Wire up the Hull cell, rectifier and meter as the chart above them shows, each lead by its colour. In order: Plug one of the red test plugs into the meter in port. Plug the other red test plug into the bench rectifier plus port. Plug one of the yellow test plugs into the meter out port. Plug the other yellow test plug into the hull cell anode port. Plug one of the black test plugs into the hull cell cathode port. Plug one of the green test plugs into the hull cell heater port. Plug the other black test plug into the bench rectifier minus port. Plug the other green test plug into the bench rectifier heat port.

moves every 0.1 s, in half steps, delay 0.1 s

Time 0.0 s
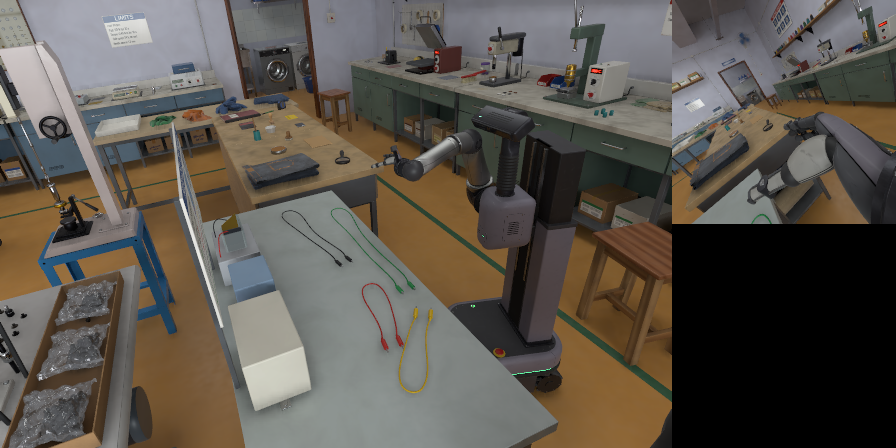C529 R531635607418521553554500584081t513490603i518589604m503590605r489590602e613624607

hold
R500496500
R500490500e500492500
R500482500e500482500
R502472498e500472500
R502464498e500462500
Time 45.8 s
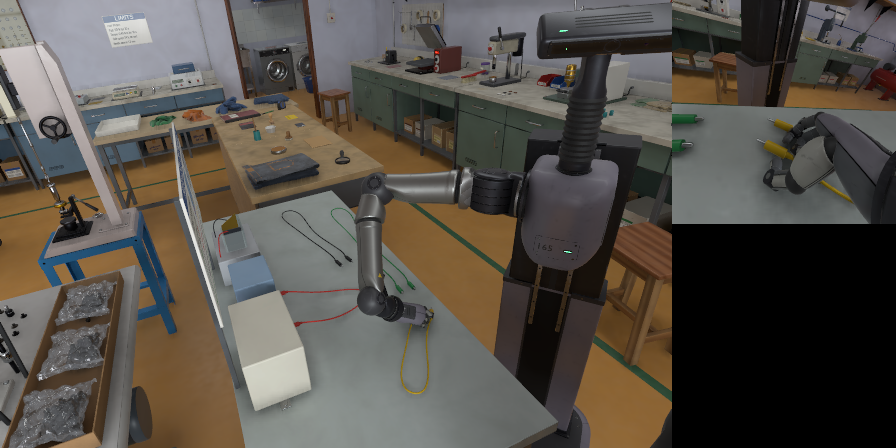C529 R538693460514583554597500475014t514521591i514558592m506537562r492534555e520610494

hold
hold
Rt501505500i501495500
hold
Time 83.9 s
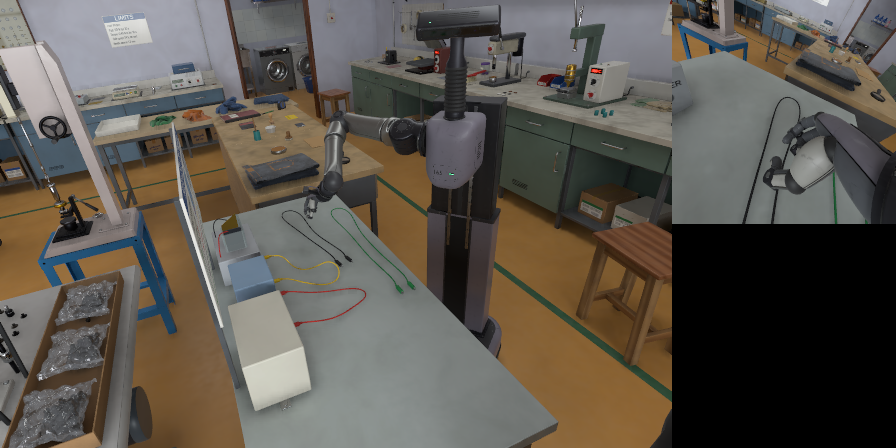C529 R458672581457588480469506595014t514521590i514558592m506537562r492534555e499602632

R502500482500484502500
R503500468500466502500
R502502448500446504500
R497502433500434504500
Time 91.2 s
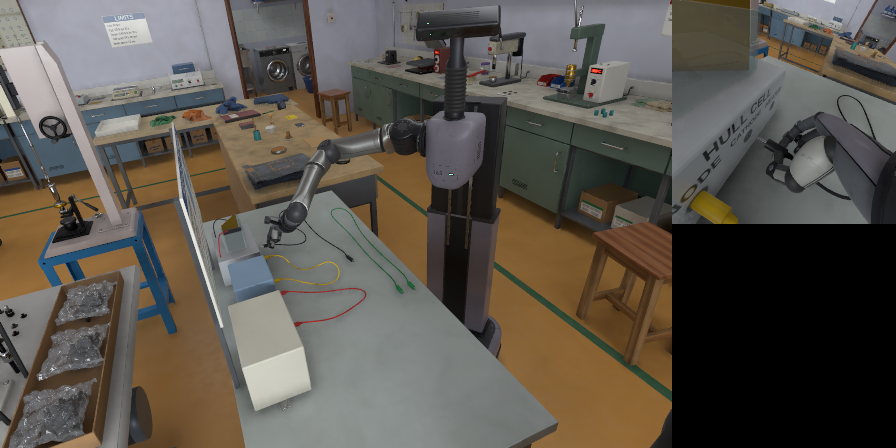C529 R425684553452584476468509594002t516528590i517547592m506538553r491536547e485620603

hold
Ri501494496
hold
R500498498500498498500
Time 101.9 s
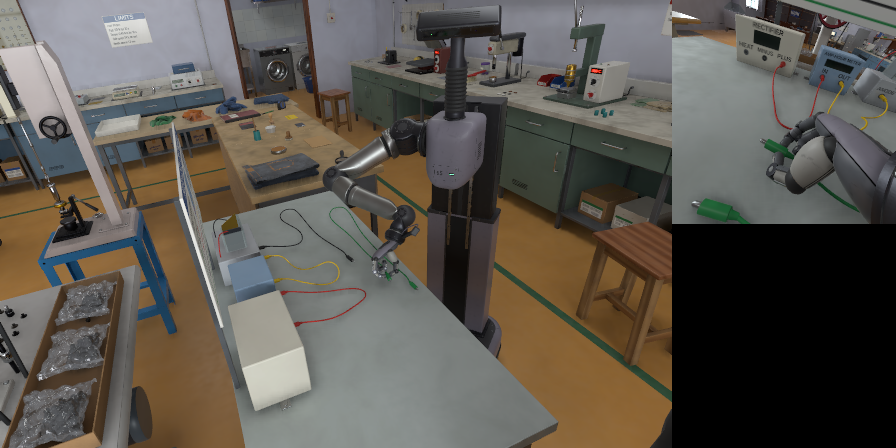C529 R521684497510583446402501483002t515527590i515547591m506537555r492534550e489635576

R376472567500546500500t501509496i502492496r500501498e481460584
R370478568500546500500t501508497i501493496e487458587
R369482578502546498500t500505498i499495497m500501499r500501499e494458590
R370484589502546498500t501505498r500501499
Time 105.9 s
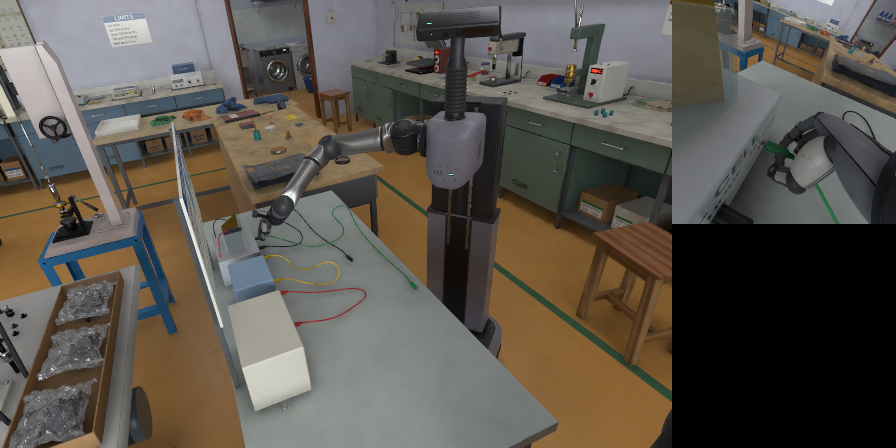C529 R414684568454587479470507595002t514528590i516547592m506538553r492536547e486617607

Rt503512494i501488493
Rt503514494i501487492
Rt504519489i502482487
R497500494t505523486i504479484
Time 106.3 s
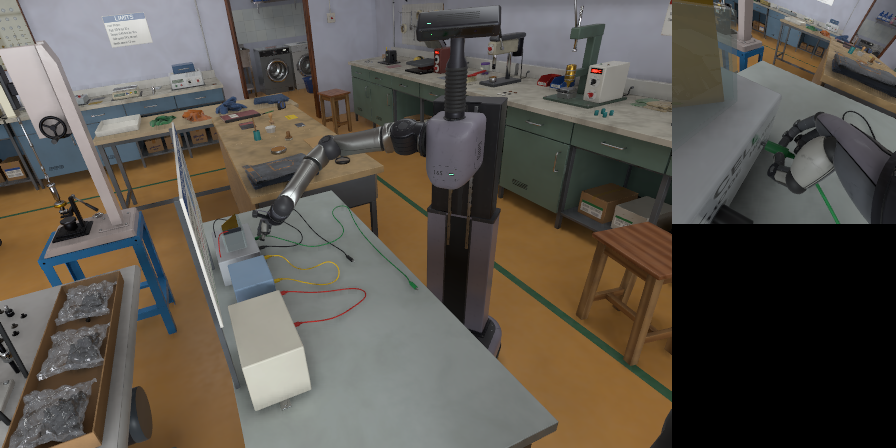C529 R414684568454587479470507595002t514528590i516547592m506538553r492536547e486617607

R493500491t505523485
R489500489i505479483
R487500489
R485498488
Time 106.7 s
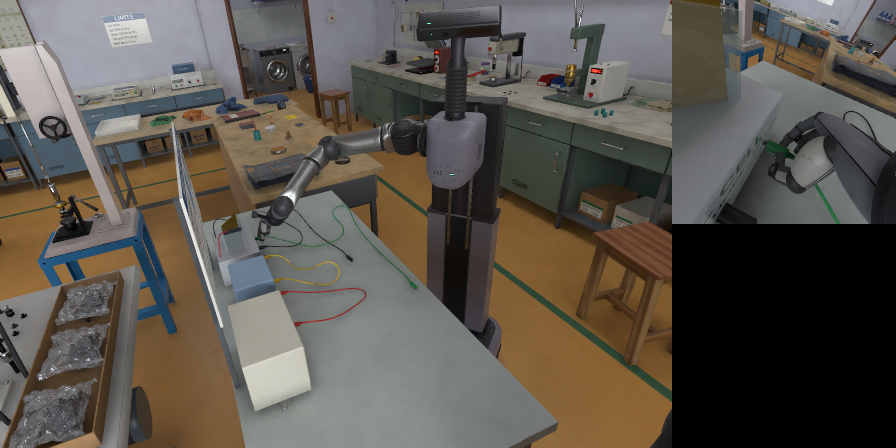C529 R413684567454587479470507595002t513529590i515547592m506538553r492536547e486617606

R483498488
R483500488
R483500488
R485500488
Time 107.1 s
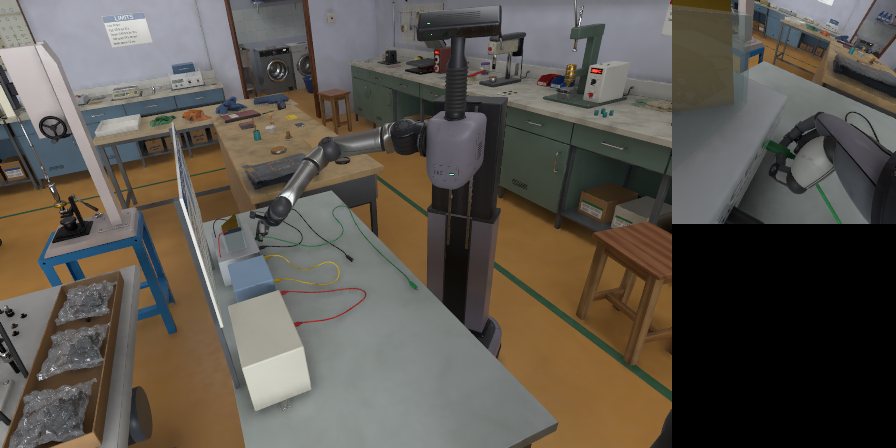C529 R412684567455587480470507595001t513529590i515547592m506538553r492536547e485618605

R481500486
R498502496500500500500
hold
hold
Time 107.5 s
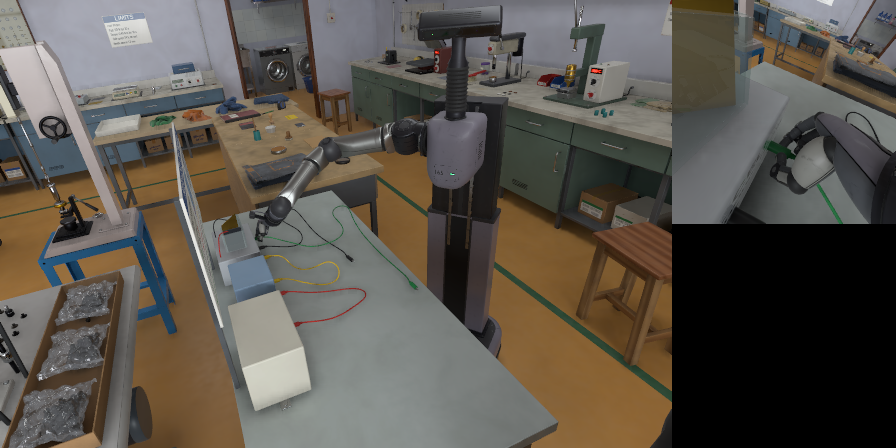C529 R412684567454587479470507595001t512529590i515547592m506538553r492536547e485618605

hold
R499500494
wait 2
R503498494
R506498497
R508498499
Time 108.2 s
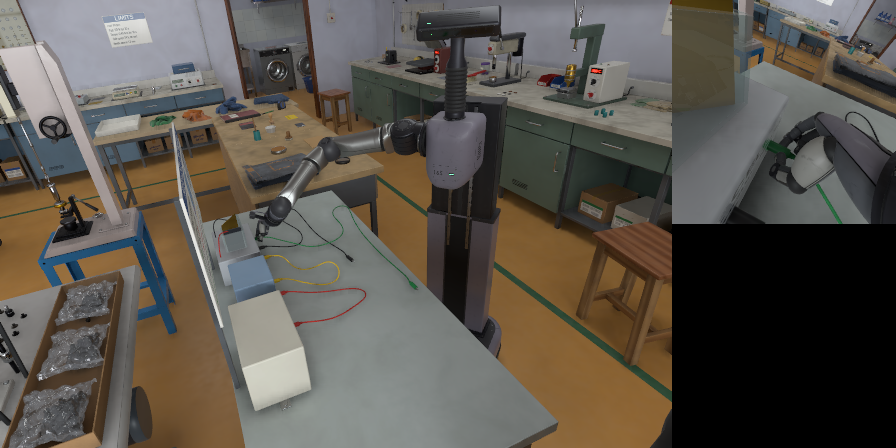C529 R412684567454587480470507595001t512529590i515547592m506538553r492536547e485618605

hold
hold
hold
R506496499t503518489i504482487
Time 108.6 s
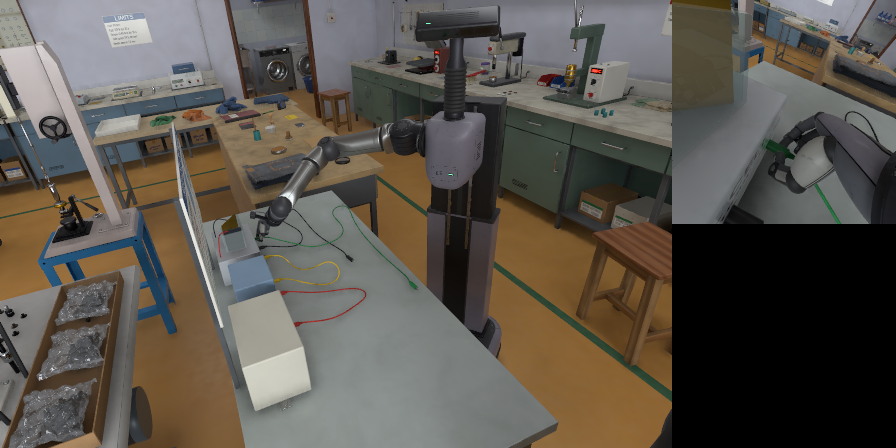C529 R412684567455587480470507595001t514529590i515547592m506538553r492536547e485617605

R506494499t501508496i502492496
R508492499t500499500i500501500
R510490499t500498500i499502500
R516484504t500496500i499503499
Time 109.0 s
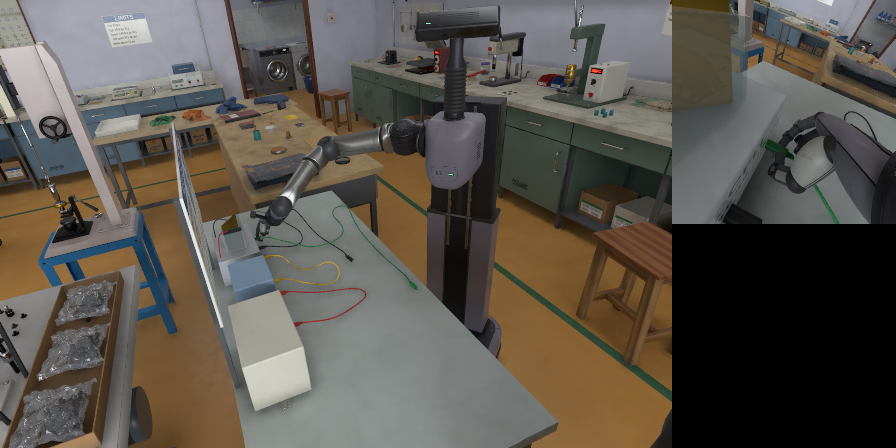C529 R413684567455587480470507595003t514528590i516549593m506538553r492536547e486617606

R523478507500496502500t500495500i499503499
R539474508500482502500t500492500i499509498m500499504r500499503
R556472506502466502500t500495500i499508499m500500505r500498505
R581474497502448502500t500498500i499505499m500500505r500498507
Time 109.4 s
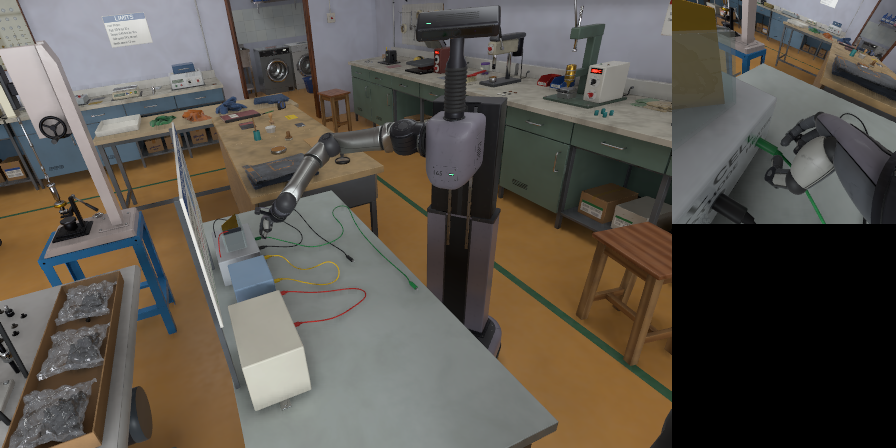C529 R417681567455586477465506593012t514522590i515555592m506538554r492535548e487615610

R602476485502434502500i500501500m499500505
R620480473500426502500
R628486466500424504500m500499504r500500502
R631490460500424504500
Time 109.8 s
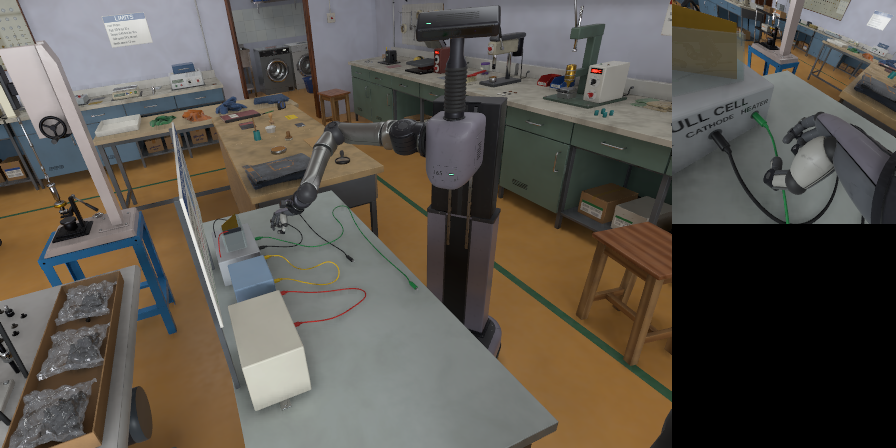C529 R433677565464586463434504575014t514521590i514558591m505537560r492534554e492609624

R629494456500424502500
R624496451498424502500e532466538
R618500448498424502500e525472527
R609504443498422502500
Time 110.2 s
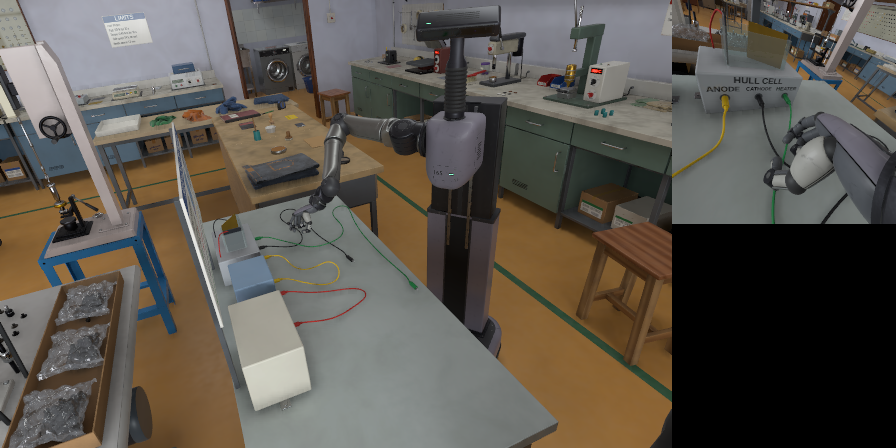C529 R455676557481585451409503540013t514521590i514558591m506537562r492534555e499604633

R599508440498422502500
R589510441498422502500
R586514445496424502500
R588518453496424502500
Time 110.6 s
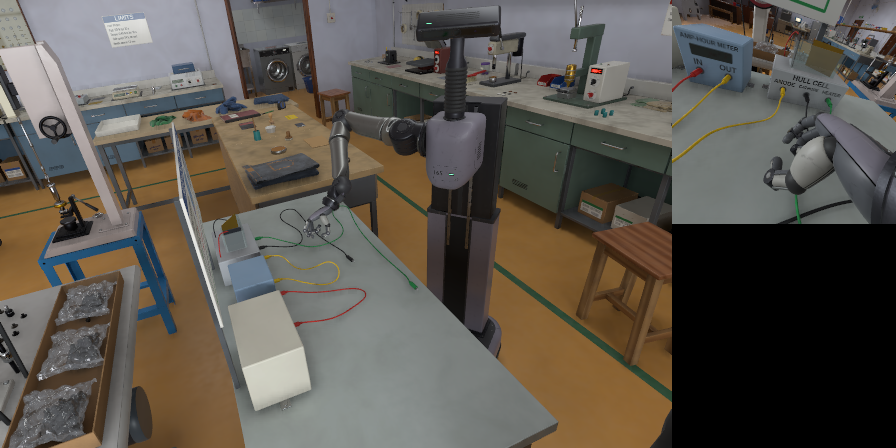C529 R471677547503585447400501497013t514521590i514558591m506537562r492534555e501601635

R589522461496426502500
R587524473496434500500
R580526484498444500500
R555518492498464500500
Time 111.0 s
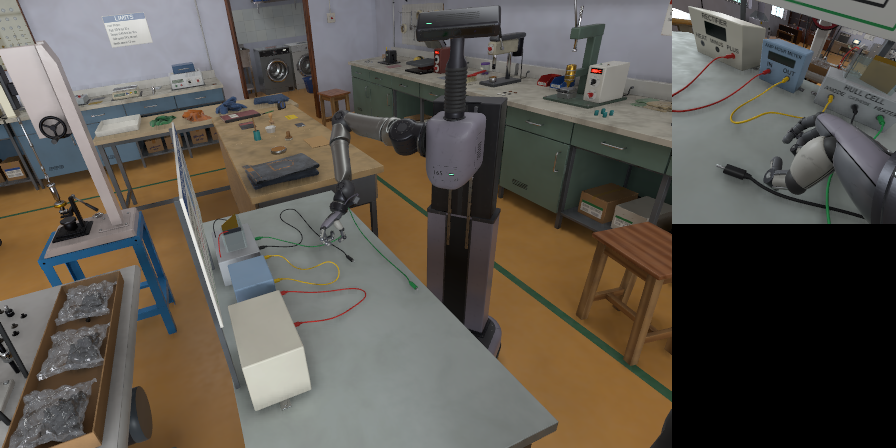C529 R486681541523583450409500458013t514521590i514558591m506537562r492534555e501602634

R530510497
hold
hold
hold
